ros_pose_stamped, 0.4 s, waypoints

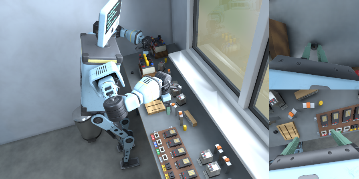R 333 -436 204, 0 1 -100, 0 -100 -1, 110. L 399 356 24, -20 6 -98, 27 96 0, 23. Base. Camera 96 -1275 1113, 7 76 -65, 96 -22 -15
right_pose: {position: {x: 0.3327, y: -0.4358, z: 0.2043}, orientation: {x: -1.000, y: 0.000, z: 0.000, w: 0.005}}
right_gripper: {position: 0.1100}
left_pose: {position: {x: 0.3988, y: 0.3558, z: 0.0238}, orientation: {x: -0.134, y: -0.986, z: -0.015, w: 0.102}}
left_gripper: {position: 0.0225}
base: {forward: 0.0000, left: 0.0000, turn_left: 0.000}

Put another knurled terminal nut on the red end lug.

right_pose: {position: {x: 0.3326, y: -0.4358, z: 0.2044}, orientation: {x: -1.000, y: 0.000, z: 0.000, w: 0.005}}
left_pose: {position: {x: 0.3993, y: 0.3562, z: 0.0359}, orientation: {x: -0.134, y: -0.986, z: -0.014, w: 0.102}}
left_gripper: {position: 0.0000}
base: {forward: 0.0000, left: -0.0002, turn_left: 0.000}
